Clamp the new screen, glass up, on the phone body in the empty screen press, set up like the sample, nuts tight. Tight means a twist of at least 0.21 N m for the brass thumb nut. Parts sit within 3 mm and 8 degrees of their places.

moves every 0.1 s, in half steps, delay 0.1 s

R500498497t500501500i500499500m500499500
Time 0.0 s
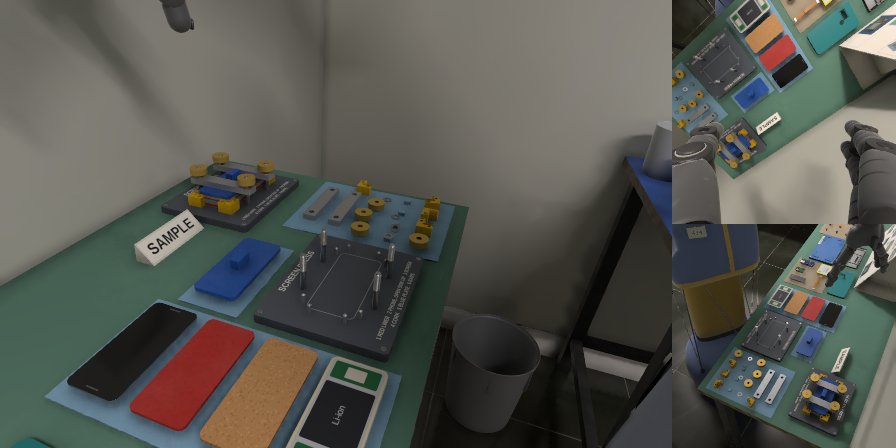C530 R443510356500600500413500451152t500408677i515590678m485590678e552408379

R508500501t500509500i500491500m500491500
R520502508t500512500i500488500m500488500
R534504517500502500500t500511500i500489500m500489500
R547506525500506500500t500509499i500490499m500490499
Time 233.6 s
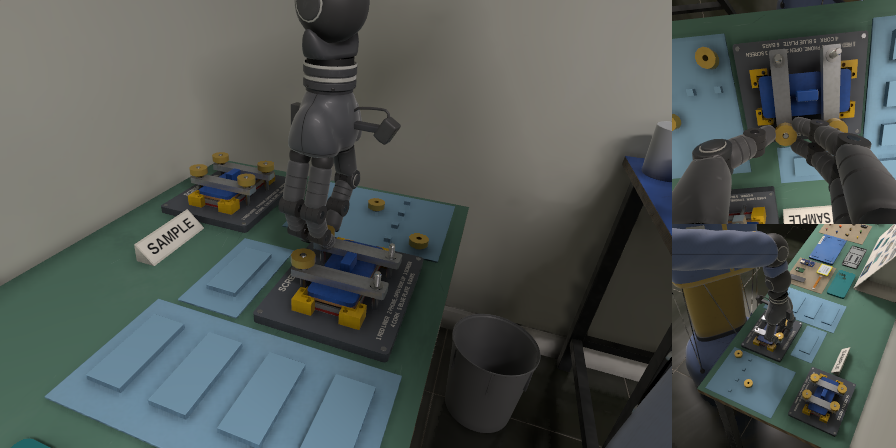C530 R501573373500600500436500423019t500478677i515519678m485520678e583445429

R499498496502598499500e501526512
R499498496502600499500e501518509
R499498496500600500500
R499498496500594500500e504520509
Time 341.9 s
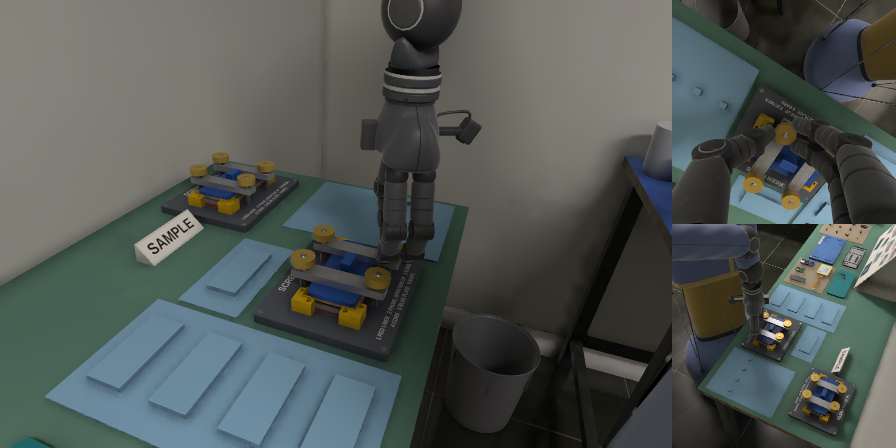C530 R522573365500600500512500401017t500479676i515519678m485519678e594438429

Rt500529486i500479491
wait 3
R499498496500504500500
R500498497500516500500
R500498497502532499500
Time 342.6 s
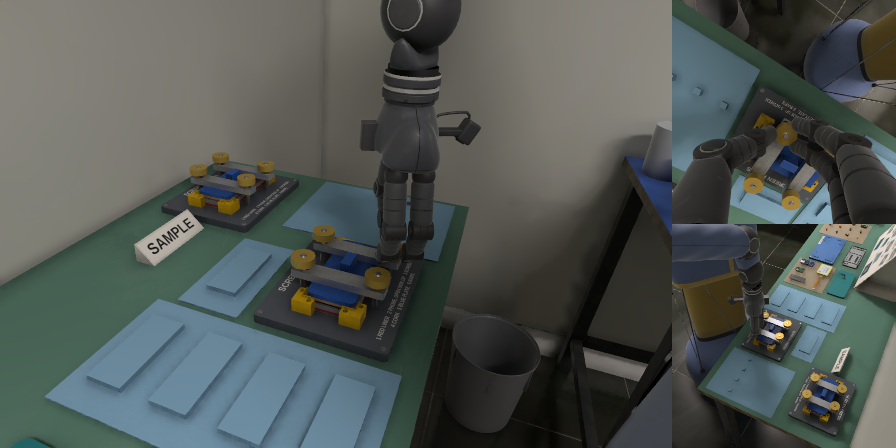C530 R522573365500600500510500400016t500480676i515519677m485518677e594439429

R500498497502548499500e502502503
R499498496500558500500
R500498497500554500500
R500498497500544500500
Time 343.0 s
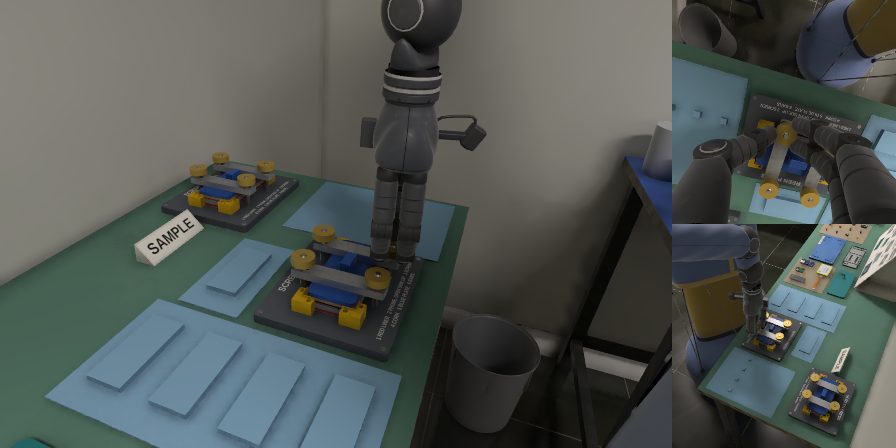C530 R523573365500600500480500402016t500480676i515518677m485518677e594439430

R499498496500526500500
hold
R499498496502504499500
hold
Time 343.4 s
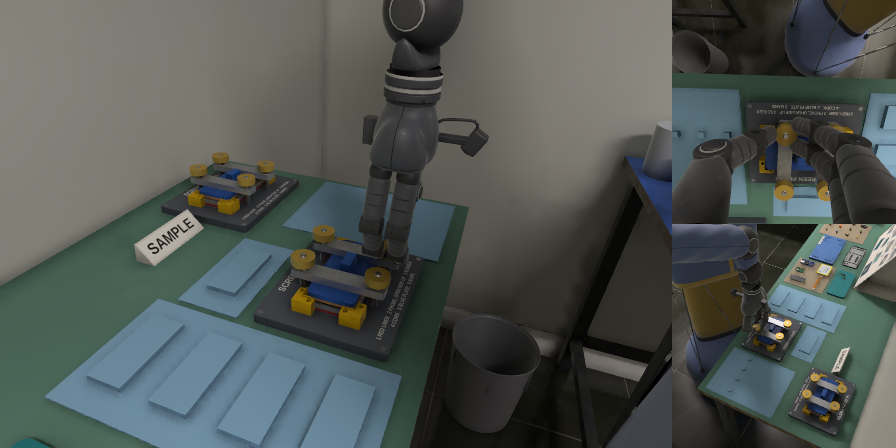C530 R523573365500600500462500408016t500480676i515518677m485519677e594441430

hold
Rt500521491i500485495m500483494
Rt500507497i500495498m500494498
Rt500499500i500501500m500501500
R500496497t500498500i500502500m500502500
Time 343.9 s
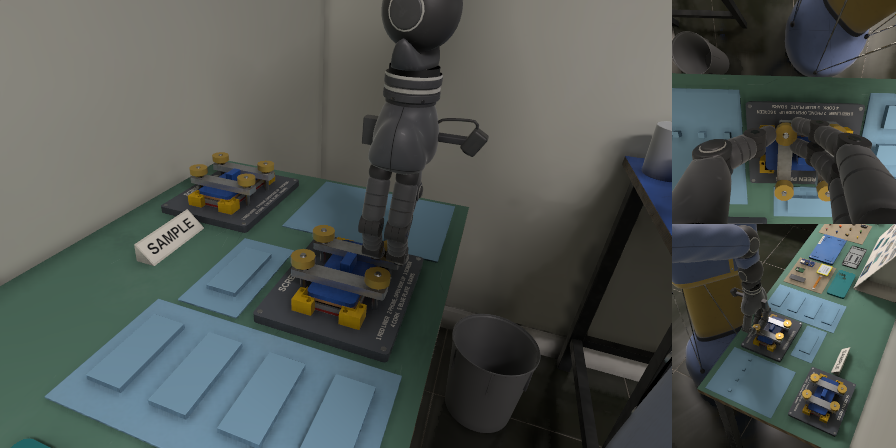C530 R523573365500600500461500408019t500478676i515519677m485519678e594440430

R499486498500498500500t500498500i500503500m500503500
R497474495500492500500t500497500i500504500m500504500
R493466483500474500500e502472486
R488468467500458500500i500503500m500503500e486470480
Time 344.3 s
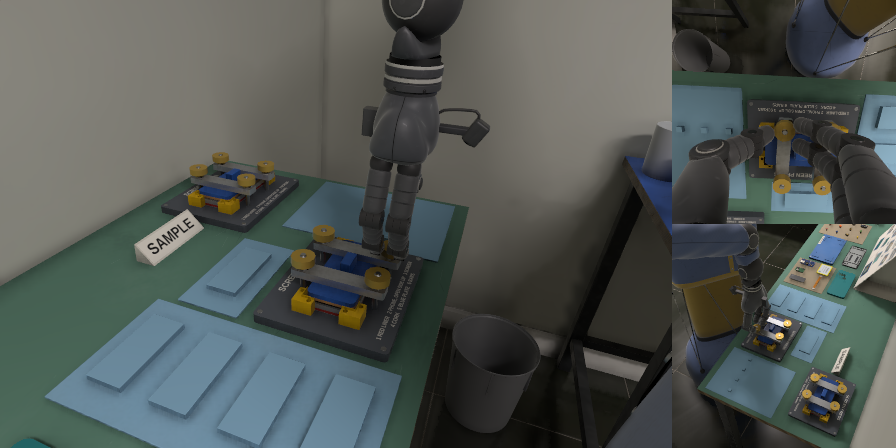C530 R522569363500600500470500405026t500475676i515523677m485523678e594437428

R478480445500442500500t500498500m500502500e460478475
R471494432500436500500i500502500m500502500e439490472
R477514440500442500500e439506477
R485528459500454500500e453518489
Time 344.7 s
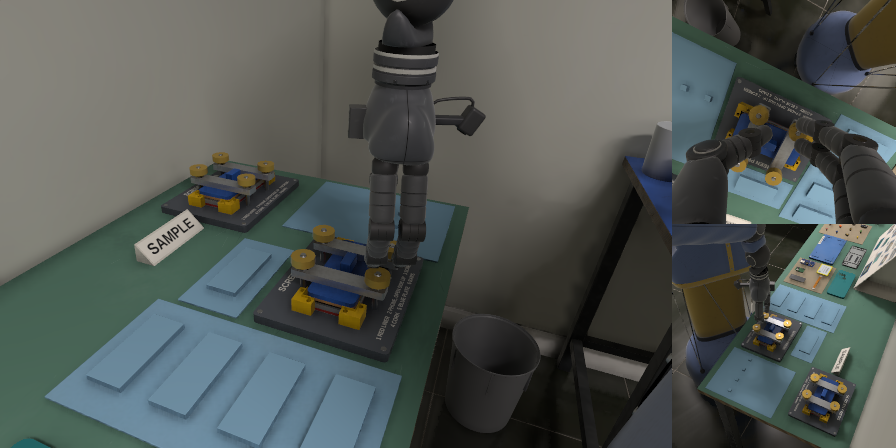C530 R518567353500600501508501400030t500473676i515525677m485525678e586433423

R493530480500472500500e471524501
R497524492e486522508
R500514497e497514507
Re503506505
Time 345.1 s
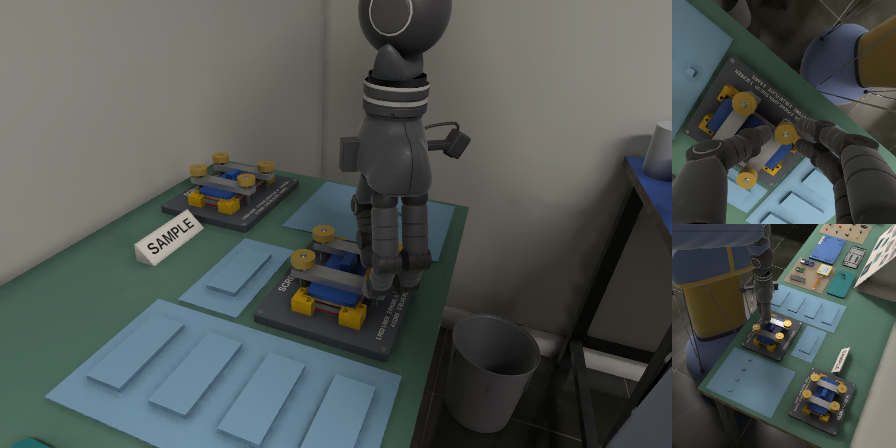C530 R517574349500600501525500403030t500473676i515525677m485526678e577437422

R500498497500500500500
hold
R498498497t500504500i500497500m500496500
Rm500495500
R498496497t500504500i500496500
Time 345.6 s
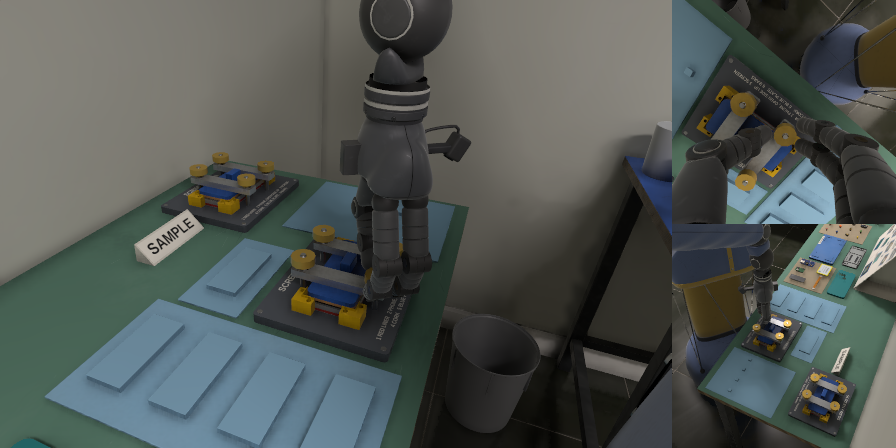C530 R516573349500600500525500403027t500474676i515524677m485524678e577437422

Rt500505500i500496500m500495500
R499498498t500499500i500496501m500495500
Rt500499500i500496501m500495500
R499498498500502500500t500506498i500497499m500496499
R499498498500516500500t500518493i500489495m500488495
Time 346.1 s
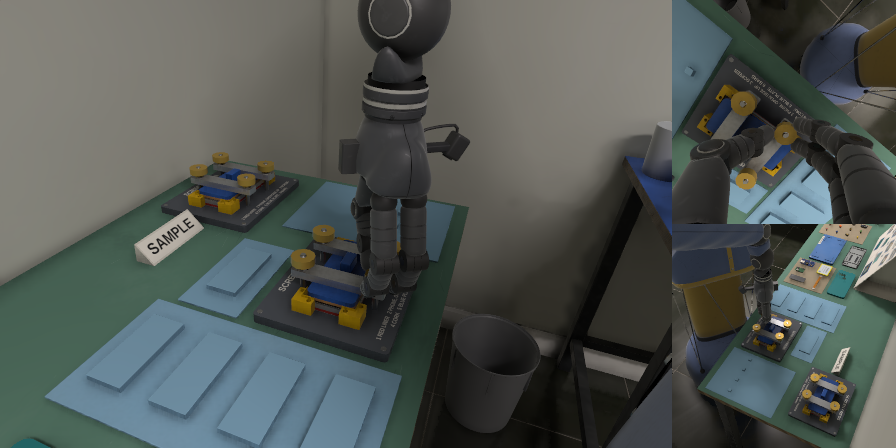C530 R516573349500600500524500403022t500475677i515520679m485520679e578437422

R500500500500532500500t500528487i500481491m500480491
R500498497500548500500t500529486i500479491m500478490
R502498496500558500500t500528487e503506505
R502496496500552500500t500525489i500482493m500480492
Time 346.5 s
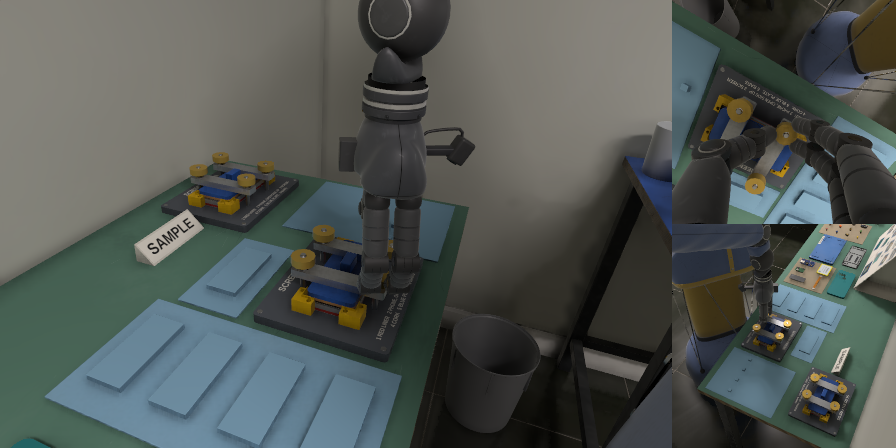C530 R517574349500600500498500400015t500480675i515518677m485518677e578439423

R499496496500542500500m500479491
R498496497500524500500t500526488i500483493m500477491
hold
R498496497502502499500m500477490
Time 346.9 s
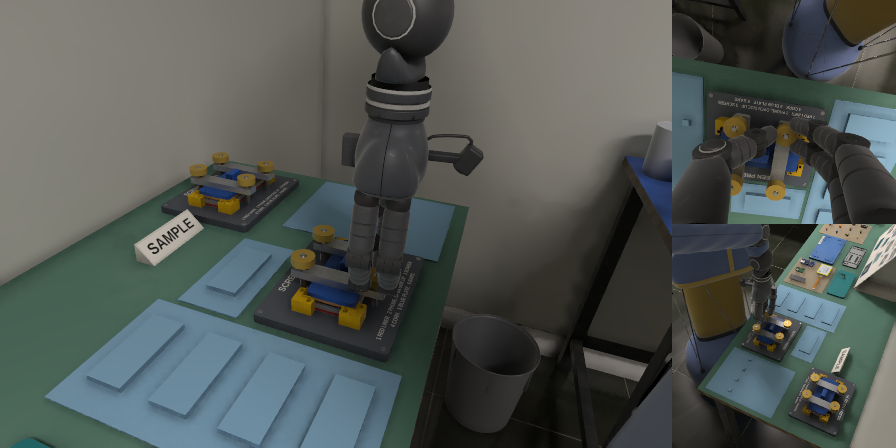C530 R517574349500600500474500404015t500480675i515516677m485518678e579439424

hold
R498496497500502500500
hold
R498496497500508500500
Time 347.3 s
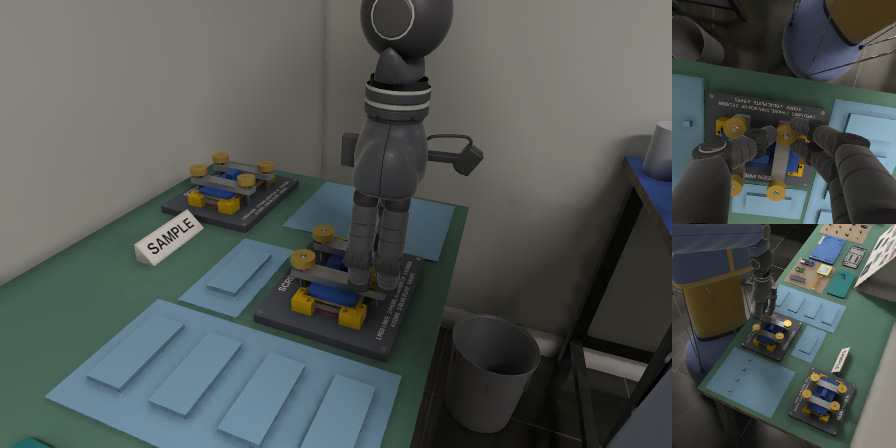C530 R517574349500600500473500404015t500480675i515516677m485519678e578439423

R498496497500514500500
R498496497500518500500
R498496497500518500500
R498496497500512500500
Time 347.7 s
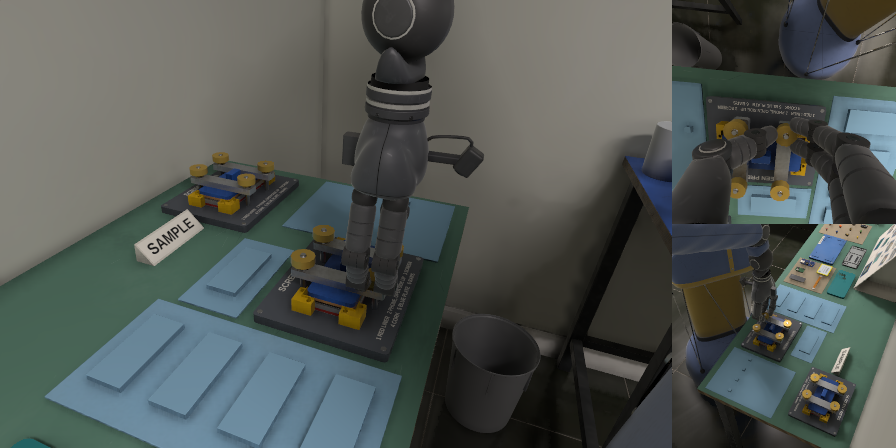C530 R517574349500600500465500406015t500480675i515516677m485519678e579440424

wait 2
R496498498t500514495i500492497m500488496
Rt500501500i500499500m500499500
Rt500499500i500501500m500501500
R496496498t500498500i500503500m500502500
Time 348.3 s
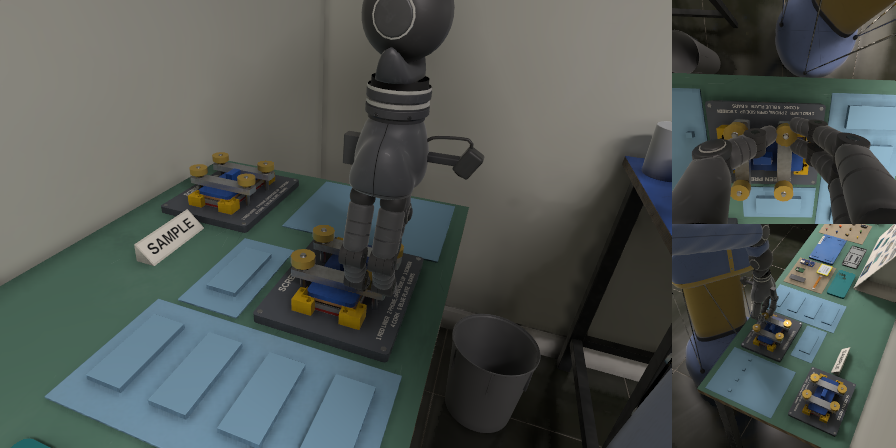C530 R517573349500600500462500407017t500479676i515517677m485520678e579440424

R496486498t500497500i500504500m500503500
R498472497t500492500i500510500m500509500
R500458497t500482500i500520500m500517500e520468490
R500446500t500476500i500526500m500523500
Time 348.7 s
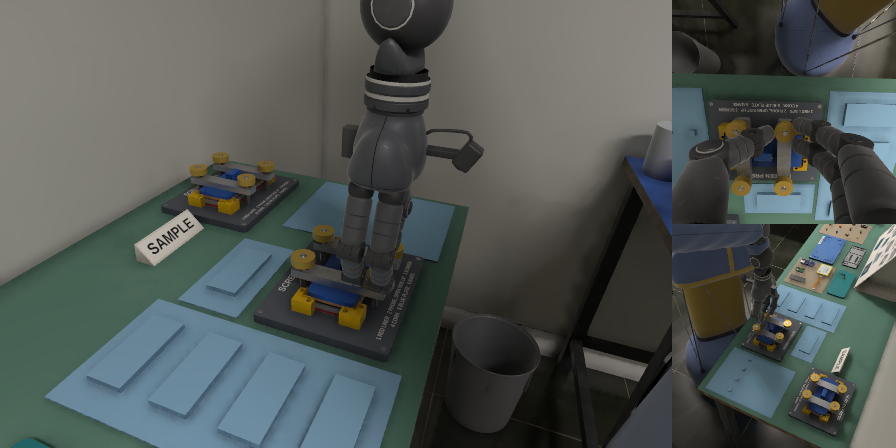C530 R517570349500600500461500408029t500473676i515524677m485525678e581436423

R495434503m500520500
R491424511t500489500i500512500
R486422522e543454489
R481424528
